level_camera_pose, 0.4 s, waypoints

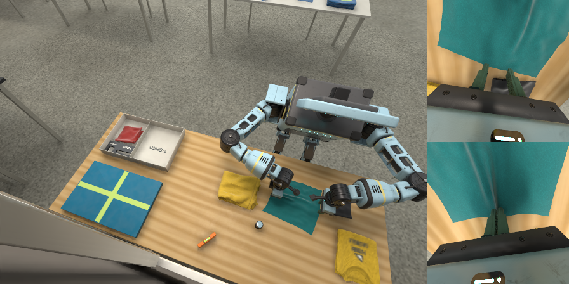R 309 1117 385, 1 100 0, -33 0 -95, 2. L 523 1090 298, 1 100 0, 33 0 94, 39. Base. Camera 1136, -2 84 54, 100 2 0
R577779346501600500467500405002 L631772324501600500533500594039 B500500500

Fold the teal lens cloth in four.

R577779346501600500467500405000 L629776322501600500527500596039
